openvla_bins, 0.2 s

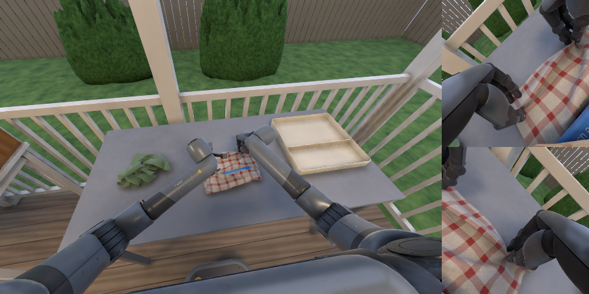R 105 14 830, -1 64 77, -43 -70 57, 0, tips 15 37 124, 24 49 124, 6 52 127, -13 48 121. L -59 59 774, 1 66 75, 2 75 -66, 22, tips 17 -28 123, 25 -66 125, 6 -66 125, -14 -66 121. Base. Head -8 50. Camera 1477, 0 -64 -77

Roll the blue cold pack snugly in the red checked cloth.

128 128 128 128 128 128 0 128 128 128 128 128 128 128 128 128 128 128 128 130 126 130 114 128 128 72 128 130 128 128 125 128 128 125 128 128 125 128 128 128 128 128 128
